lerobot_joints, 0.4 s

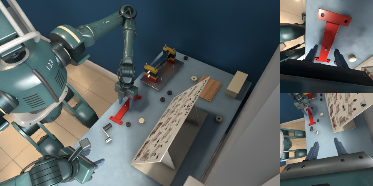R joints 102 45 -87 97 -56 75 -40, 458 -91 278, -7 57 -82, 100 5 -5, 50. L joints 86 81 -113 136 -102 59 149, 288 248 34, 2 -26 -97, 100 8 0, 54. Torso joints 330. Base. Camera 764 -178 950, -40 45 -80, 81 59 -7
{"right_j1.pos": 101.8, "right_j2.pos": 44.6, "right_j3.pos": -87.2, "right_j4.pos": 96.7, "right_j5.pos": -56.1, "right_j6.pos": 74.7, "right_j7.pos": -39.7, "right_grip.pos": 46, "left_j1.pos": 86.3, "left_j2.pos": 80.9, "left_j3.pos": -112.7, "left_j4.pos": 135.5, "left_j5.pos": -101.8, "left_j6.pos": 59.1, "left_j7.pos": 148.9, "left_grip.pos": 49, "t1.pos": 329.7, "forward.pos": 0.0, "left.pos": 0.0, "turn_left.pos": 0.0}

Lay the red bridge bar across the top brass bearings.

{"right_j1.pos": 101.8, "right_j2.pos": 44.6, "right_j3.pos": -87.2, "right_j4.pos": 96.7, "right_j5.pos": -56.1, "right_j6.pos": 74.7, "right_j7.pos": -39.7, "right_grip.pos": 46, "left_j1.pos": 83.7, "left_j2.pos": 78.9, "left_j3.pos": -113.7, "left_j4.pos": 134.3, "left_j5.pos": -104.9, "left_j6.pos": 56.6, "left_j7.pos": 150.6, "left_grip.pos": 49, "t1.pos": 329.6, "forward.pos": 0.0, "left.pos": 0.0, "turn_left.pos": 0.0}
